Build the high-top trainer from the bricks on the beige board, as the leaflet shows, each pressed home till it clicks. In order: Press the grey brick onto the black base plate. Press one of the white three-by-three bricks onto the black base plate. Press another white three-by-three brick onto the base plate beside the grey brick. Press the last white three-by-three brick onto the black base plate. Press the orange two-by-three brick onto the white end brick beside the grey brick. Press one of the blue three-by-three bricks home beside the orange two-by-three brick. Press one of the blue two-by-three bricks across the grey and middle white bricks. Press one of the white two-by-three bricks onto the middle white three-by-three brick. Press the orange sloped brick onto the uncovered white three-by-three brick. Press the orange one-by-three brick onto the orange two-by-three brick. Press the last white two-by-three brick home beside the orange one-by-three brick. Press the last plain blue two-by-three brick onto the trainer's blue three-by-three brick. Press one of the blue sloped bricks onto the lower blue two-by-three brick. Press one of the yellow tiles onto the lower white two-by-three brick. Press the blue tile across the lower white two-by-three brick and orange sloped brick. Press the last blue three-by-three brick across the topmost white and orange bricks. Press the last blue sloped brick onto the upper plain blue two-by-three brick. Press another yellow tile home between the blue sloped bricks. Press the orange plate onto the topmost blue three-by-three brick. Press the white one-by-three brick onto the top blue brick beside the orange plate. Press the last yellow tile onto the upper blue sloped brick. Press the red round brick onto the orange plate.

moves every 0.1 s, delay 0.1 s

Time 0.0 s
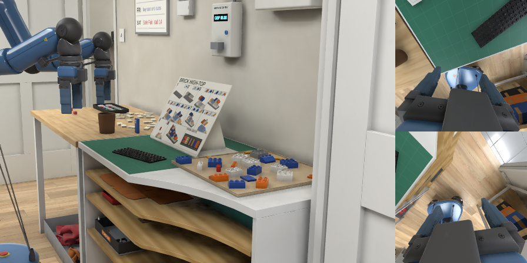C511 R413558613500600500494500400094e342525637 L415568732500600500494500400094e340531751

hold
R503500498499502499500 L495502505500500499500
R509500496498504497500 L487505512499500498500
R515499493498507496500 L478508518499500497500
R520498491497510494500 L472509522499500496500
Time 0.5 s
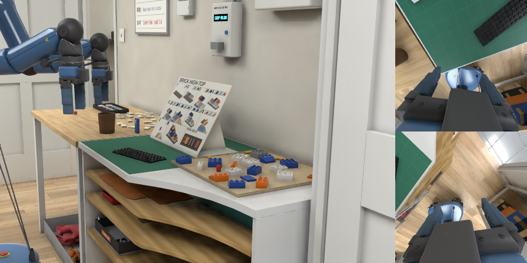C511 R417559611503600498488498401094e343524637 L409570736503600499494499400094e333534754

R520499490496511494500 L467510524500500496500
R517499492497509495500 L463510525500500497500
R511499495498505496500 L457510526500500497500
L452509525
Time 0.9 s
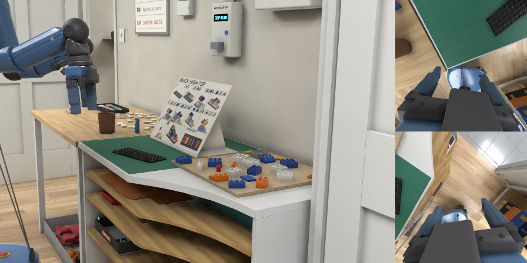C511 R425558608510599493475495403094e346522636 L393575747509600499494499400094e312539759

L448508524
L445507523501500500500
L442506521
L441504518501500502500
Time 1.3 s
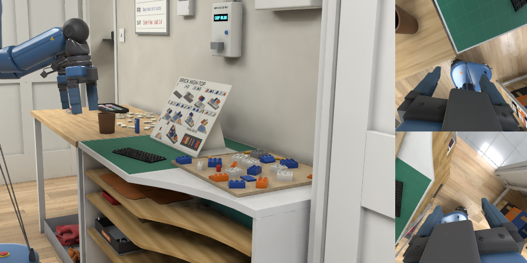C511 R425558608511599492475495403094e345522636 L369578757509600499494500400094e286539762

L440503515501500503500
L440502512501500504500
L442501509501500505500
L444500507500500506500
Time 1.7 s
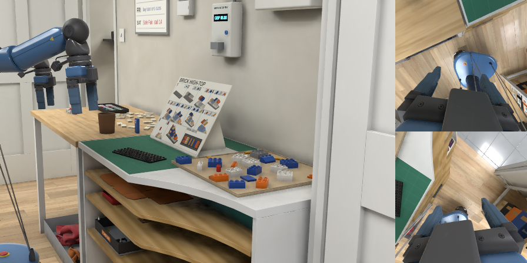C511 R425558608511599492475495403094e345522636 L343578762504600500494500400094e261531760

L447499505500500506500
L451498502500499506500
L456498501500500506500
L462498500500500506500
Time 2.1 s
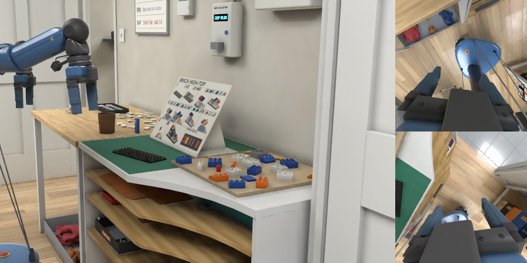C511 R425558608511599492475495403094e345522636 L321578763495600500494499400094e244520756

L474498499500500505500
L489499499
hold
hold
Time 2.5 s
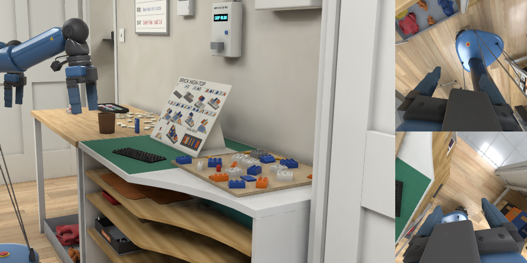C511 R425558608511599492475495403094e345522636 L314577762491600499494499400094e240516755

B500499501
B503495506
B508487515
B514477525
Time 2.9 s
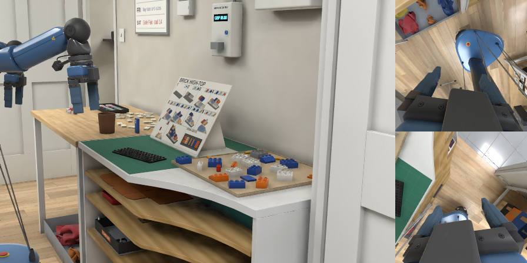C511 R428558609511599492477495403094e348522635 L314577761491600499496499400094e240516752

L502499498500500500500 B519468534
B524461542
B528455549
B532451555
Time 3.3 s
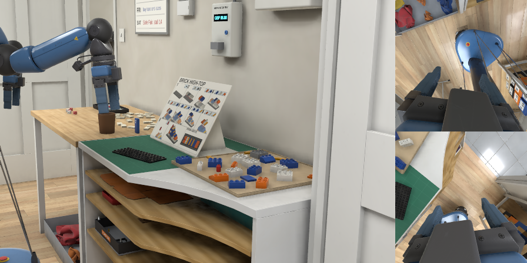C511 R445558610512599494487495401094e360522630 L316577750492600498507498400094e243516735

B534447560
B536445562
B536444563
B536445562
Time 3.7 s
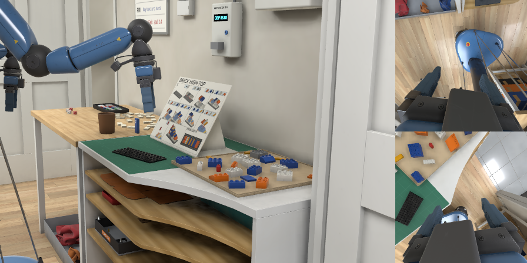C511 R475558619513599496506495400094e387522622 L323577733492600496525499403094e253516705

B534447560
B532451556
B528455550
B524461543
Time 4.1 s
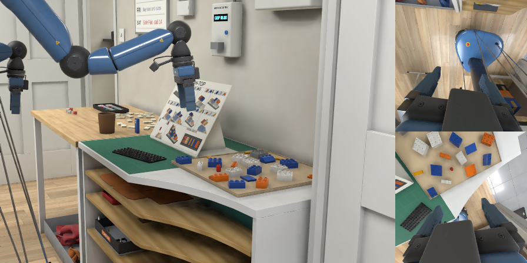C511 R505559633513599499525495403094e421522620 L333577715493600495543499410094e272516672

B519469535
R498498501 B515477527
B509485516
B503493507
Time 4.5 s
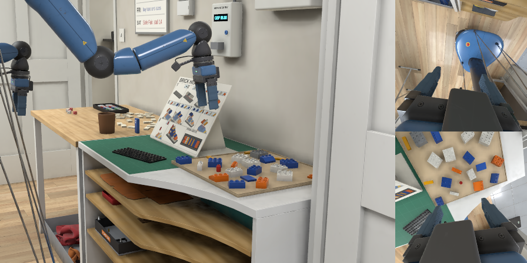C511 R516559641513599500533496406094e433522622 L339577709493600495550499414094e280516662

B500495505
B499491509
B499484515
B498476521
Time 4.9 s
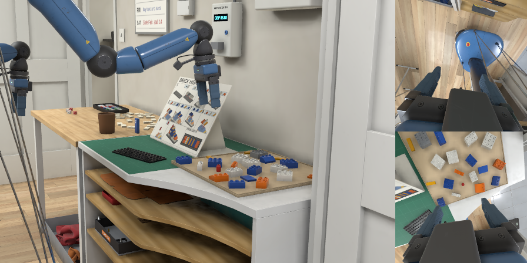C511 R517558644513599500536495407094e437522621 L338577706494600494553498415094e283516655

L503499497 B498469527
B499464533
B499459538
B498455542
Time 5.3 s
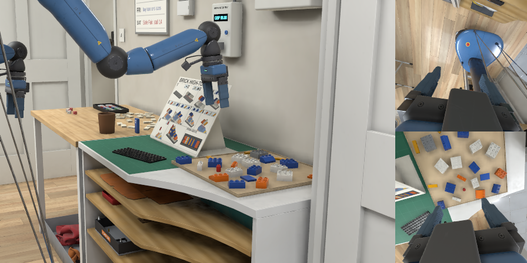C511 R525558647513599501545495411094e446522617 L340577692494600494561499421094e289516637

B498452546
B499450548
B499447549
B498445550
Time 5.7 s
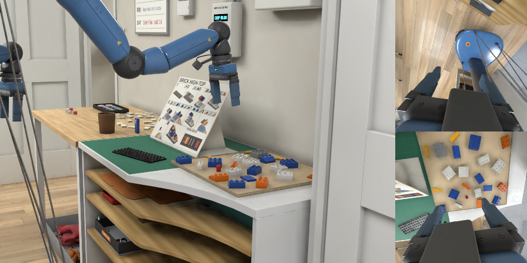C511 R533558656513599503557495418094e460522614 L344577672495600493572498431094e302516610

B498446550
B499447550
B499449548
B499452545
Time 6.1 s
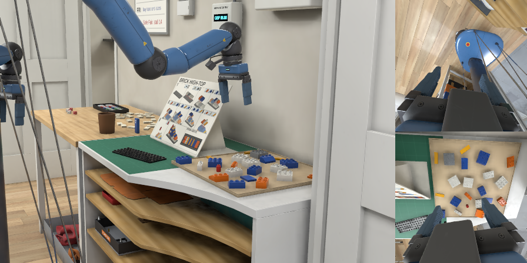C511 R541558663512599505568495427094e472522613 L351577655496600492581499441094e315516591

B498456542
B498460538
B498465532
B499471527
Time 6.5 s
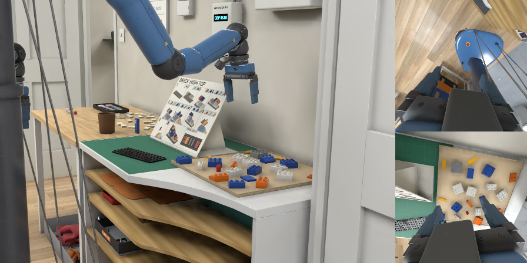C511 R547558673511599507577495436094e487522613 L360577638497600492588499452094e335516568

B499477521
B499484515
B499491509
hold
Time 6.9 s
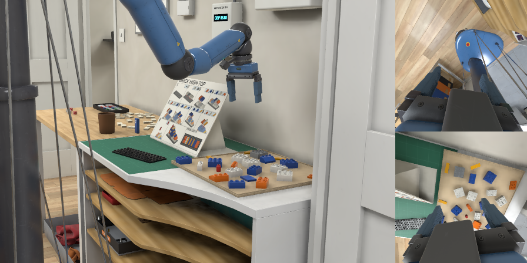C511 R549559676511599507580496440094e491522614 L363577633497600492590499456094e342516562

hold
hold
hold
hold
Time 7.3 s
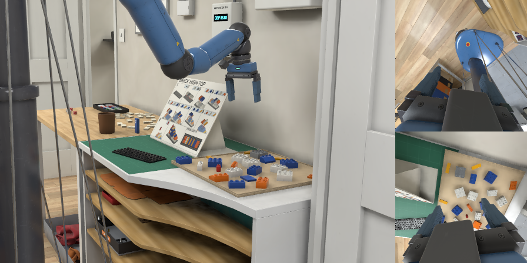C511 R548558677511599507580495440094e491522614 L363577633498600492590498457094e342516561

hold
R500504500e500504500 L500503500e500504500
R499511500e500511500 L499511500e500511500
R499519500e500518500 L499519500e500518500
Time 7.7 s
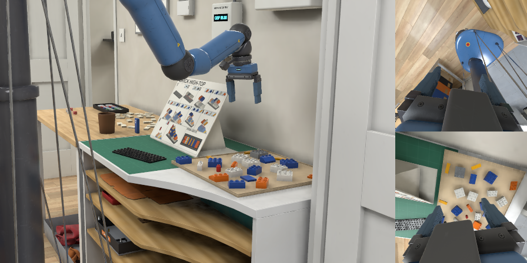C511 R548561676511599507580495440094e491525614 L363580633497600492590499457094e343518561

R500523500e500521499 L500524500e500521500
R501525500e500522499 L501525500e500521500
R501522500e500521500 L501522500e500521500
R500516500e500520501 L500516500e500521500
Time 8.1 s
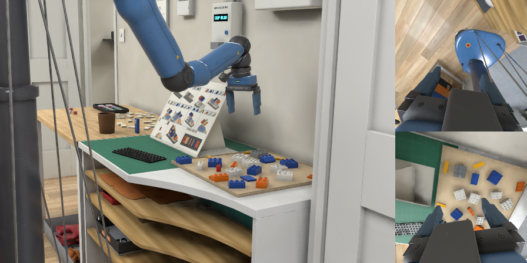C511 R548570676511599507580495440094e491532614 L363589633498600492590498457094e342525561

R500507500e501514501 L499508500e500515500
hold
hold
hold
